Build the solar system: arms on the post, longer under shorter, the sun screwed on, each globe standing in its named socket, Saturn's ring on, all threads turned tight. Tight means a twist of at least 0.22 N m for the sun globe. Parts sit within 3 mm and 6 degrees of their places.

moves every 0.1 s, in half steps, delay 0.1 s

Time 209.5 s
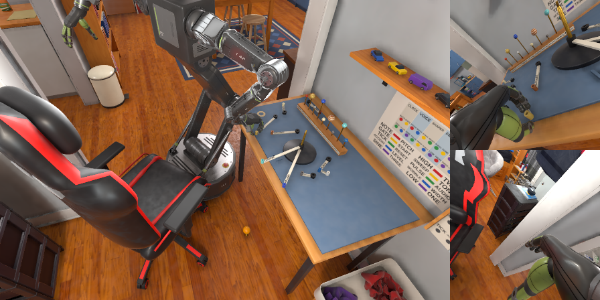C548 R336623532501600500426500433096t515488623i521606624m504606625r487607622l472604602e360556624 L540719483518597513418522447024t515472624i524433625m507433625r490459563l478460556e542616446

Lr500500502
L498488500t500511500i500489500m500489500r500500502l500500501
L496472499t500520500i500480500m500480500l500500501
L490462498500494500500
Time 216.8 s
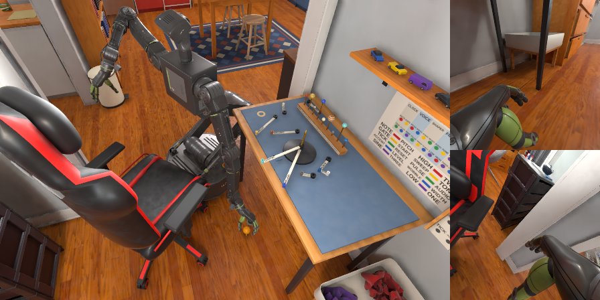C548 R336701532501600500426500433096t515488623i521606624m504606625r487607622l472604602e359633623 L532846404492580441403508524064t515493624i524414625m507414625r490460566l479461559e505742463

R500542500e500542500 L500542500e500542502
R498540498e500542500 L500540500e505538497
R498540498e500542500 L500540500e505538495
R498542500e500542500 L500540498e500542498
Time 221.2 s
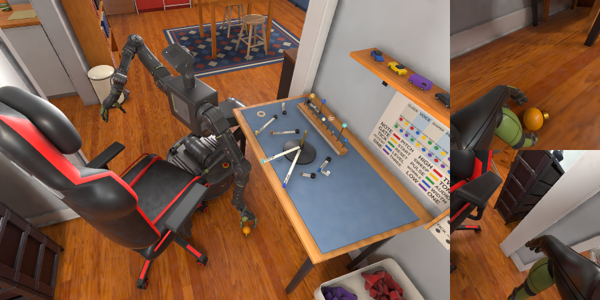C548 R336735533501600500426500433096t515488623i521606624m504606625r487607622l472604602e360667624 L537889431485591461402480491064t515493624i524414625m507414625r490460566l479461559e520768460

L496526491
L498524491
L497514493
hold
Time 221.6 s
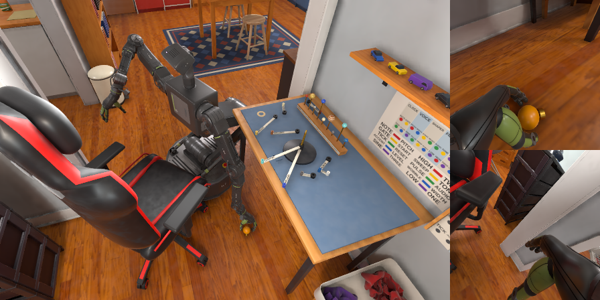C548 R336735533501600500426500433096t515488623i521606624m504606625r487607622l472604602e360667624 L536894429485591461402480491064t515493624i524414625m507414625r490460566l479461559e513774464

hold
Lt500494500i500505500m500505500
hold
Lt500494500i500505500m500505500
Lt500495500i500505500m500505500
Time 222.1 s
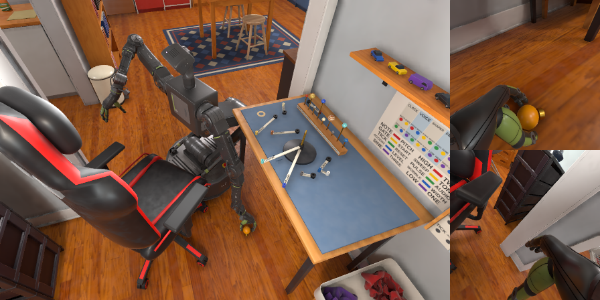C548 R336735533501600500426500433096t515488623i521606624m504606625r487607622l472604602e360667624 L536894429485591461402480491055t515488624i524418625m507418625r490460566l479461559e513774464

Lt500496500i500505500m500505500
Lt500496500i500505500m500505500
Lt500496500i500505500m500505500
Lt501500500i500501500m500501500
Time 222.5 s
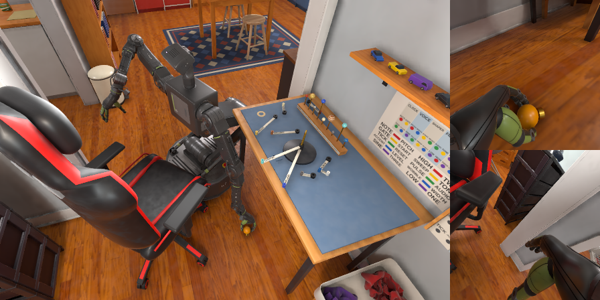C548 R336735533501600500426500433096t515488623i521606624m504606625r487607622l472604602e360668624 L536894429485591461402480491047t515485624i524423626m507423625r490460566l479461559e513774464

Lt501492499i499503499m500503499r500500498l500500499
Lt501483497i499507499m499506498r500500497l500500497
L500498500t501477495i499510498m499509497
L500490500t501479496r500500497l501499497
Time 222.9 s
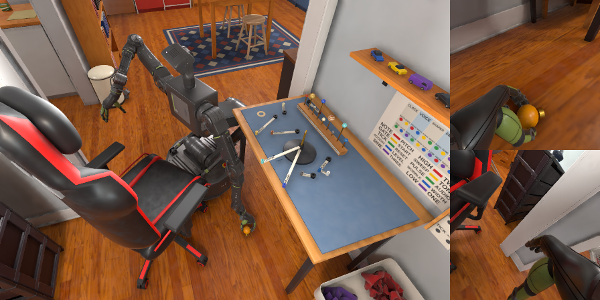C548 R336735533501600500426500433096t515488623i521606624m504606625r487607622l472604602e360668624 L536894429485591461402480491044t515483624i524424625m506424625r490460564l479461557e513774463

L498480498t501478496i499512498m500511497r500500497l501499498
L494474492498498498500l501499498
L487476485495494495500r500500497l500500498
L481478473493492494500l500500498
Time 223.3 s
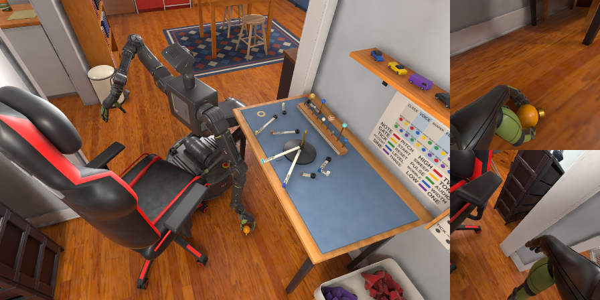C548 R336735533501600500426500433096t515488623i521606624m504606625r487607622l472604602e360667624 L535890427487591459402482490044t515482624i524424625m506424625r490460561l479460554e517770459

L477480466489492493500
L476486460487492493500r500499497l500499498
L472494461489494495500
L471498465493498496500
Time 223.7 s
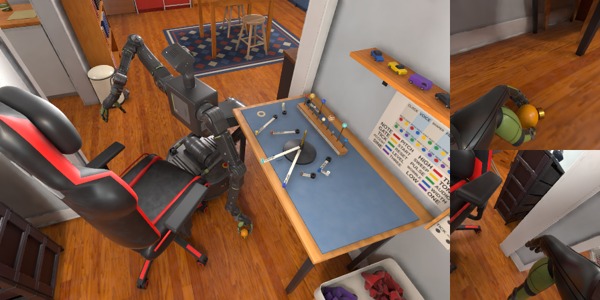C548 R336735532501600500426500433096t515488623i521606624m504606625r487607622l472604602e360667624 L529887419494587451402485485044t515482624i524424625m506424625r491459558l479459552e513770457

L471500473497500497500r499499499l500499499
L481500483
hold
Lr500499499
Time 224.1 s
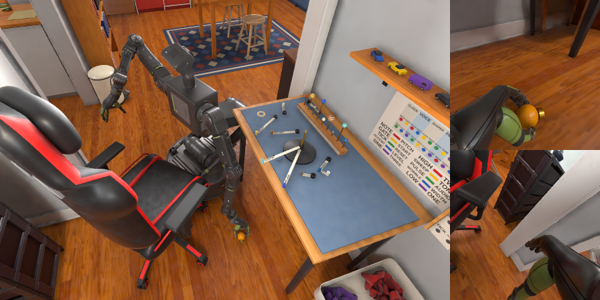C548 R336735533501600500426500433096t515488623i521606624m504606625r487607622l472604602e360668624 L525887415495586450402486486044t515482624i524424625m506424625r490458556l478458551e509772457

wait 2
R498496498 L500494500
R498488498e500488500 L500488500e500488500
R500480500e500480500 L500480500e496482501
R500474500e500472500 L500474502e496474501
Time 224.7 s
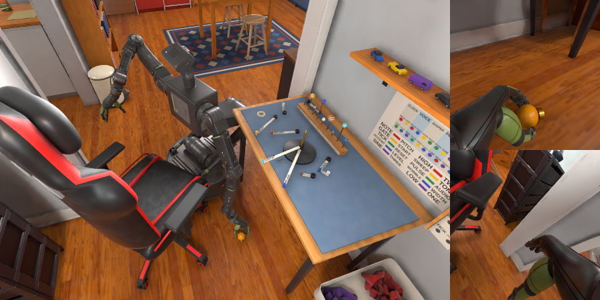C548 R336733532501600500426500433096t515488623i521606624m504606625r487607622l472604602e360665624 L525885415495586450402486486044t515482624i524424625m506424625r490458556l478458551e509769456

R498470500e500468500 L500466502e500468502
R498462500e500462500 L500458500e502460500
R498454500e502458500 L500452500e507454497
R498448500e504456501 L500448500e512448490
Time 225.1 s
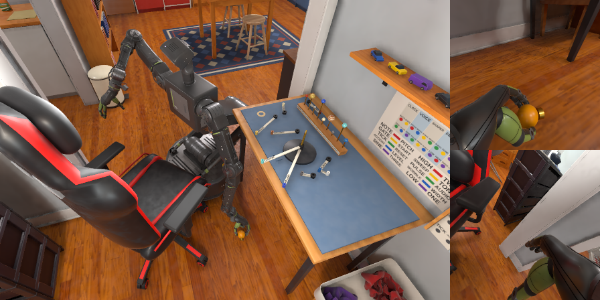C548 R336725532501600500426500433096t515488623i521606624m504606625r487607622l472604602e360657624 L525877415495586450402486486044t515482624i524424625m506424625r490458556l478458551e510761456

R498448500e504456501 L500450500e510450492
R500458498e502458500 L500456498e502458498
R500462498e498460500 L498460500e500462502
R498460500e500460500 L500460500e500460502
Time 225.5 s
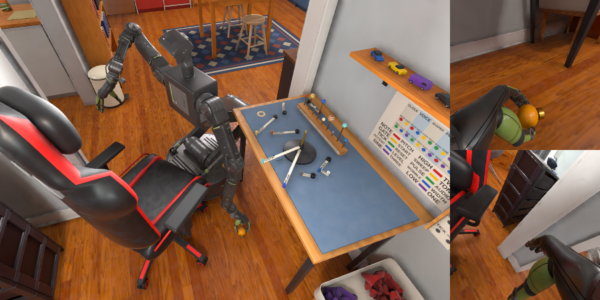C548 R336714532501600500426500433096t515488623i521606624m504606625r487607622l472604602e360647624 L525867415495586450402486486044t515482624i524424625m506424625r490458556l478458551e512751455

R498458500e500460500 L500458500e500458500
R498458500e500460500 L500456500e502458498
R498462500e500460500 L498458500e500460500
R498462500e500460500 L500460500e496462501
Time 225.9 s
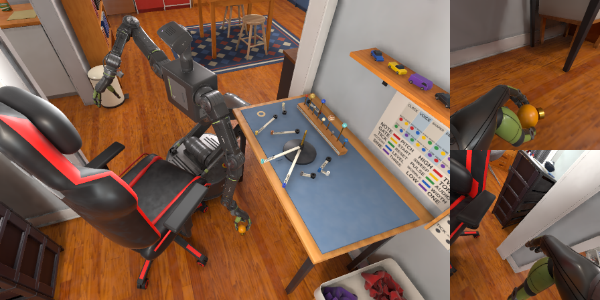C548 R336705532501600500426500433096t515488623i521606624m504606625r487607622l472604602e361638624 L525858415495586450402486486044t515482624i524424625m506424625r490458556l478458551e512741455

R498460500e500460500 L500458500e498460500
R498460498e500460500 L498458500e500460502
R498458498e500458500 L500458500e502460500
R500458500e500460500 L500458500e500460500
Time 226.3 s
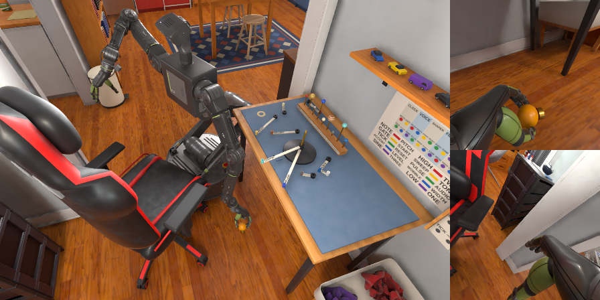C548 R336696532501600500426500433096t515488623i521606624m504606625r487607622l472604602e360629624 L525849415495586450402486486044t515482624i524424625m506424625r490458556l478458551e512732455

R498456500e502458500 L500456500e500456498
R498460500e500460500 L498458500e500460500
R498462500e500460500 L500460500e498462502
R498460500e500460500 L500458500e498460500
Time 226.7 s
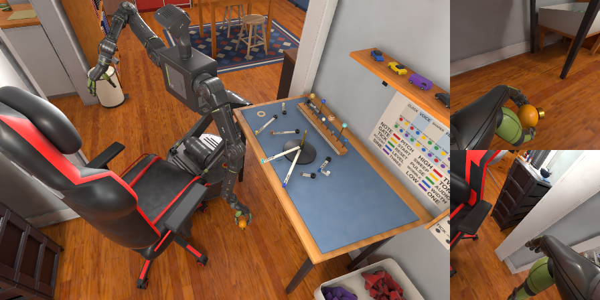C548 R336687532501600500426500433096t515488623i521606624m504606625r487607622l472604602e361620624 L525839415495586450402486486044t515482624i524424625m506424625r490458556l478458551e512723455

R498460500e498460500 L498460500e498462502
R498460498e500460500 L500460500e498460502
R500460498e500458500 L500458500e500460500
R500458500e500458500 L500456498e502458498
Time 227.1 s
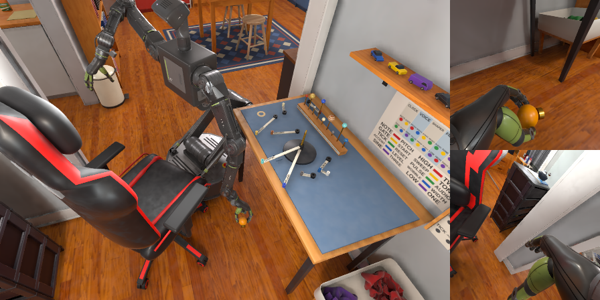C548 R336678532501600500426500433096t515488623i521606624m504606625r487607622l472604602e360611624 L525831415495587450402486486044t515482624i524424625m506424625r490458556l478458551e511714455

R498460500e500460500 L500460500e500460500
R498460500e500460500 L500458500e500460500
R498460500e500460500 L498458500e500460500
R498460500e500460500 L500458500e500460500
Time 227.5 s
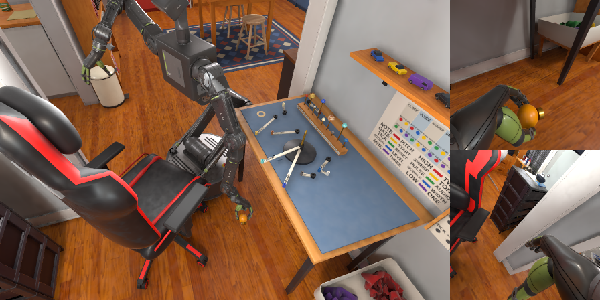C548 R336669532501600500426500433096t515488623i521606624m504606625r487607622l472604602e360602624 L525821415495586450402486486044t515482624i524424625m506424625r490458556l478458551e512705455

R498460500e500460500 L498460500e500462500
R498460500e500460500 L498458500e500460500
R500460500e500460500 L500460500e498460502
R500464500e498460500 L500464500e493464505
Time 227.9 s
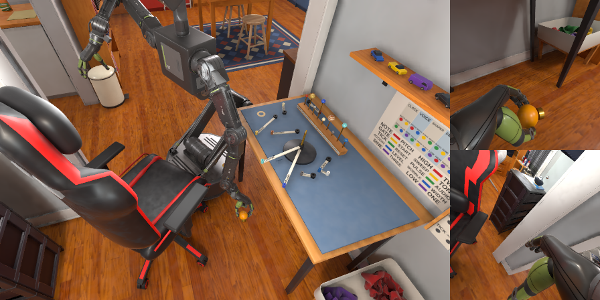C548 R336660532501600500426500433096t515488623i521606624m504606625r487607622l472604602e360593624 L525813415495587450402486486044t515482624i524424625m506424625r490458556l478458551e511696455

R498470500e494464499 L500470500e486472509
R498478500e496472499 L500476500e488478508
R498486500e498484500 L500484500e496486501
Le502494498
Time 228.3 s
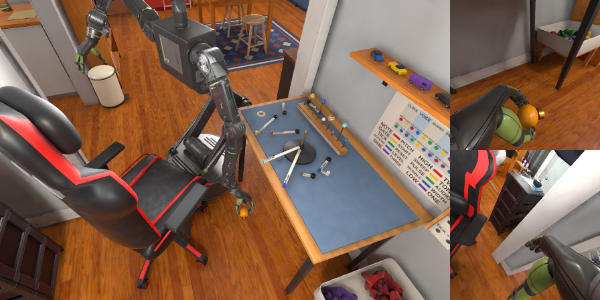C548 R336655532501600500426500433096t515488623i521606624m504606625r487607622l472604602e360587624 L525807415495587450402486486044t515482624i524424625m506424625r490458556l478458551e509692457

hold
hold
hold
hold
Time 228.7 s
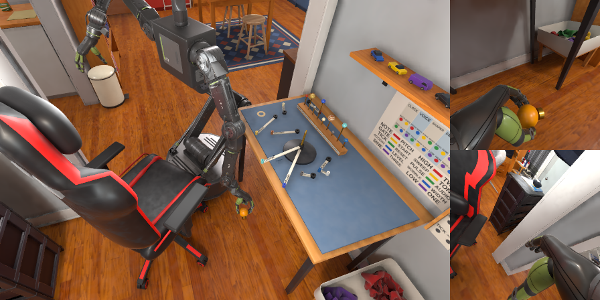C548 R336654532501600500426500433096t515488623i521606624m504606625r487607622l472604602e360587624 L525807415495586450402486486044t515482624i524424625m506424625r490458556l478458551e509691457

L501482496498494508500
L502464492494486519500
L500450490490480524500
L498442489490478526500
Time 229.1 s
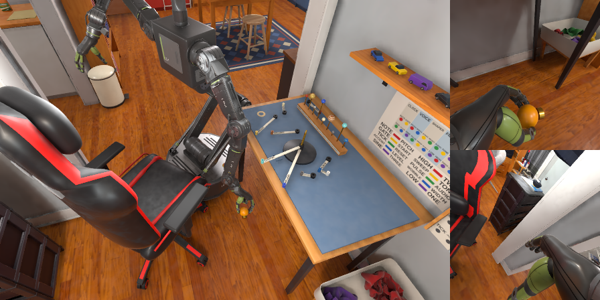C548 R336654532501600500426500433096t515488623i521606624m504606625r487607622l472604602e360587624 L525800414490584446406474477043t515482624i524424625m506424625r490458556l478458551e519684452

L497434487488476526500
L494430488488474526500
L490424488488474526500
L487420487488474524500
